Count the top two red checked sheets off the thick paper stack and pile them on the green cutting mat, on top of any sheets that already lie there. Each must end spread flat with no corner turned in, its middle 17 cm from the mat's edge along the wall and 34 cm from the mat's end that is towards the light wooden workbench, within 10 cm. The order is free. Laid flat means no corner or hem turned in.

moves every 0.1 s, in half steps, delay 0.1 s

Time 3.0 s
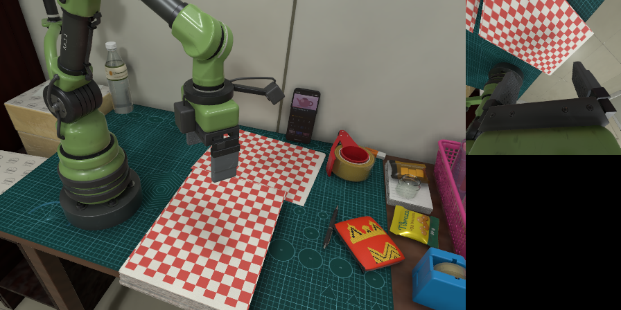C537 R498582352500600500545500411094

hold
R502506506497504500500
R506514518495510496494
R510526533489518496500
R515538549484528492495
R519548561480536493500
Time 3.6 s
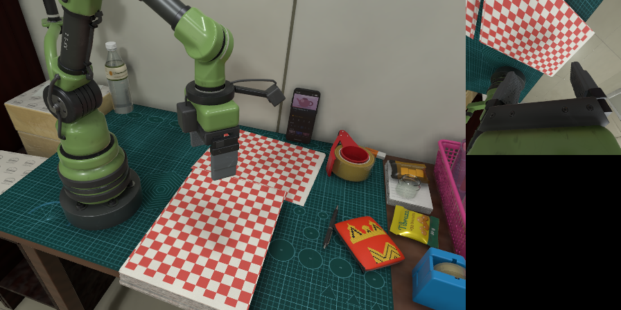C537 R499584355501600496539496408083

R520554570476540491495
R521556574474542492500
R522556576472542493495
R522558576474542495500
R522558576473544498496
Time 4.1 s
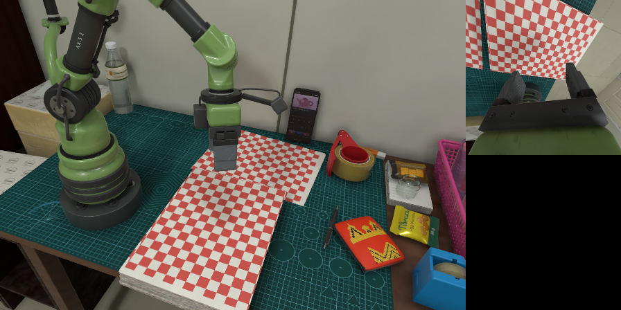C537 R503595369502597478513478403073

R521558574473544498500
R521558574473544501495
R522560576473544501500
R522562576472544503500
R521576567477540503500
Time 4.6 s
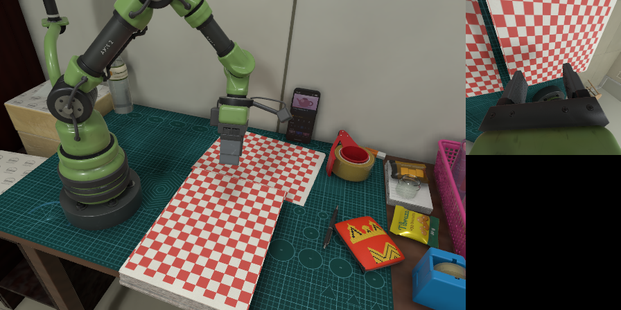C537 R507606384493592460485460410064

R515592554482532503500
R509596536488522504500
R504584519494512502497
R502560509498504501497
hold
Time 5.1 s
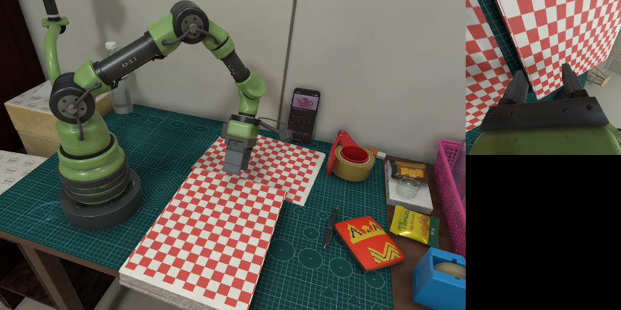C537 R510623393483586453471450419061

hold
hold
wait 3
R502502499
R504504499
R506508498
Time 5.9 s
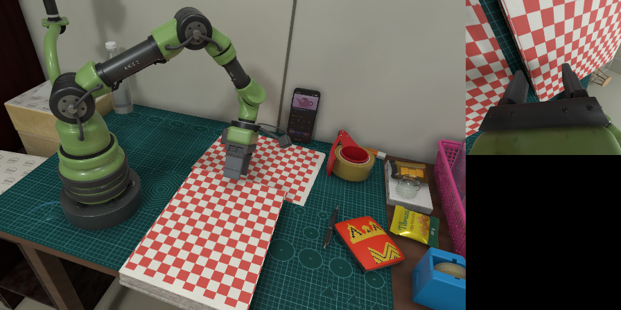C537 R510626393483587453471450418061

R508510497500502500500
R509512498
R509512498
R509514498
R506514498
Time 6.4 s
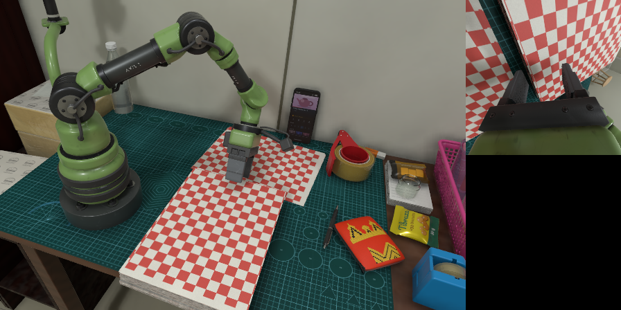C537 R511628392482587453470450419061

R504514499
R502514499
R500516500
R500516500
R500516500
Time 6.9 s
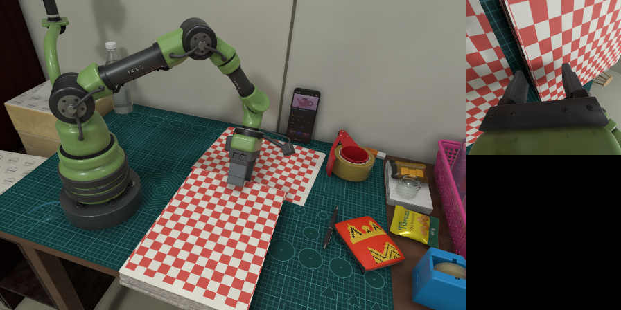C537 R512631392482587453470450419061

R500516500
R500516500
R500516500
R500516500
R500516500
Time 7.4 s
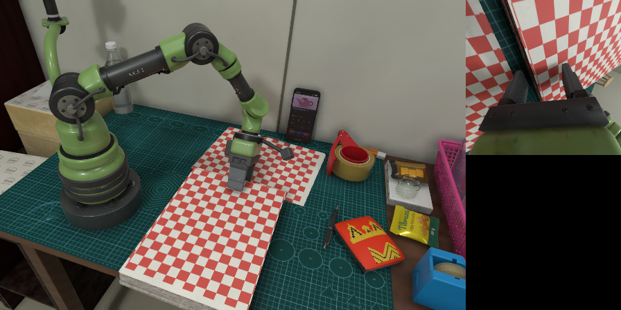C537 R512634392482587453470450419061

R501514502
R500500500
hold
hold
hold
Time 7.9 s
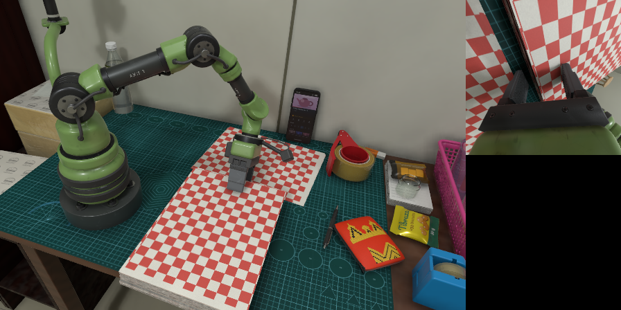C537 R512635392482586453470450419061

hold
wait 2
R501502504
R502502506
R505502514
R507502520
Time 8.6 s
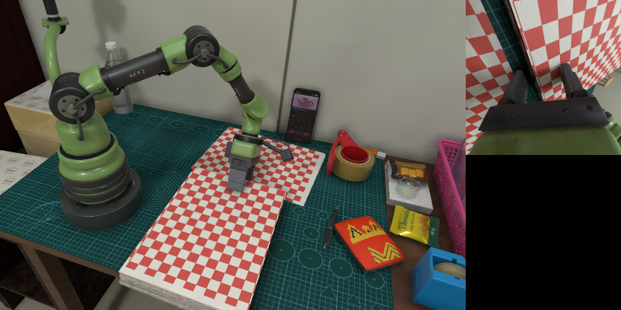C537 R512635393483587453470450419061

R509502526
R510502530
R510502533
R510502533
R509502526
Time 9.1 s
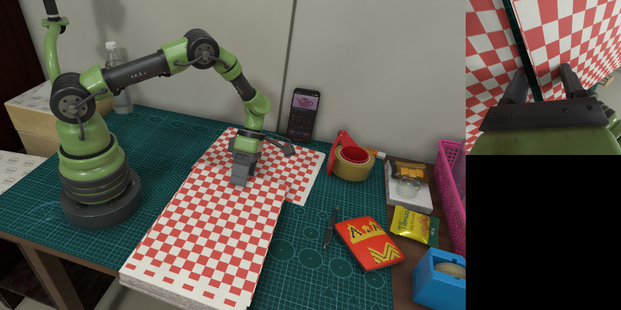C537 R514635398483586453470450419061

hold
hold
hold
hold
hold
R499498496488500504494
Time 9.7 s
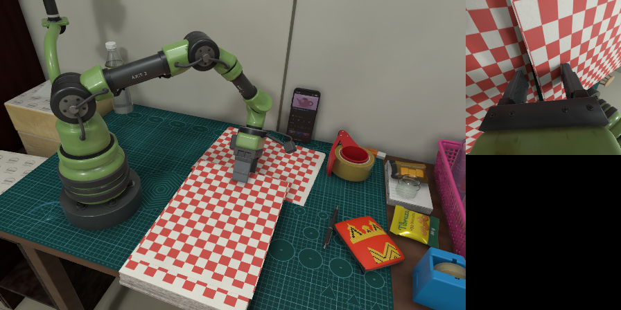C537 R515635400482586453470450419061

R496496491476500508486
R495492486464500512500
R494494485461500515491
R494492485458500514500
R496492485458500514488
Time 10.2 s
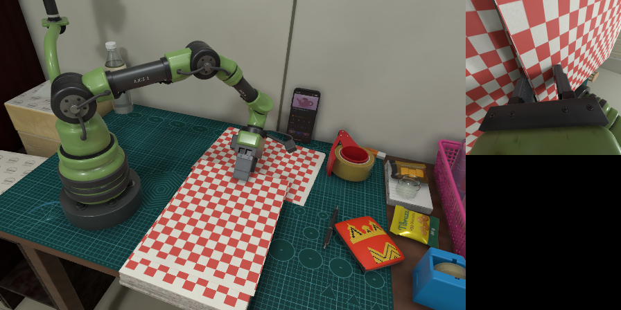C537 R514634398477575438474434429038

R497490490462500513500
R499488498470500510486
R501484504
R502484509490500503488
R503482510
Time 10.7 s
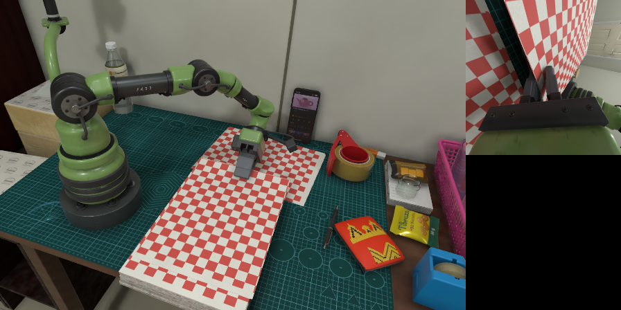C537 R514631397472558424480419445004

R503486510
R502484506503500500500
R502480503506500498500
R502476503510500497500
R502470503516500495500
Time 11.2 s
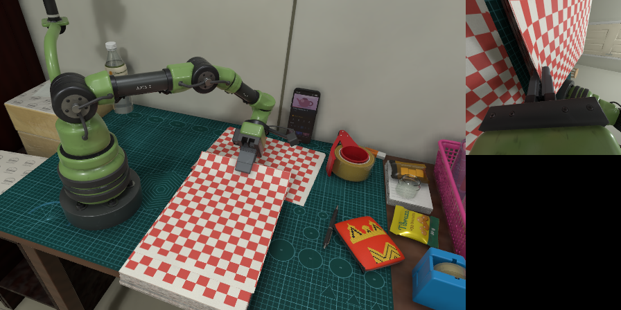C537 R515628399472559424480419445002

R503462508526500491500
R503450510533500487500
R505434516539502485500
R506418521545502483500
R509402528548502484500
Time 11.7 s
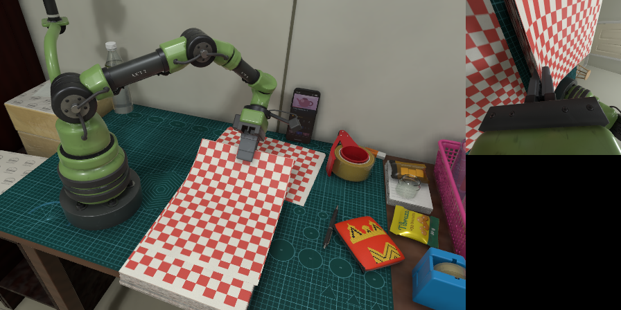C537 R516619401477574437475433430002

R511388534548500484500
R514376542547498482500
R517368545545494483500
R517364550542490486500
R517364552539486488500
